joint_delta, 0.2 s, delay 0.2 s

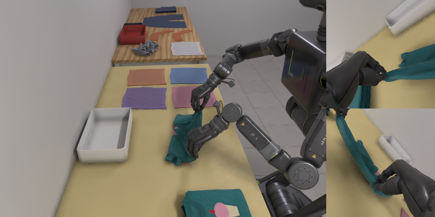R joints 53 48 -67 122 32 -64 49, 454 -114 110, 14 6 -99, 90 41 15, 0, tips 15 38 126, 21 52 126, 6 53 127, -13 47 121, -28 49 109. L joints 29 24 -27 114 7 -89 39, 514 191 111, 15 2 -99, -98 -14 -15, 0, tips 14 -41 125, 23 -54 127, 3 -48 125, -13 -47 122, -27 -49 109. Torso joints 301. Base. Camera 634 998 823, 0 -85 -53, -100 2 -3

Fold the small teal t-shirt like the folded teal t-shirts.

R564497526466530535477500t505542477i497477489m499487493r500500500l500501500 L582483501462486523481500t506462478i496526488m502509495r500500500l500499500 T499 B500500500
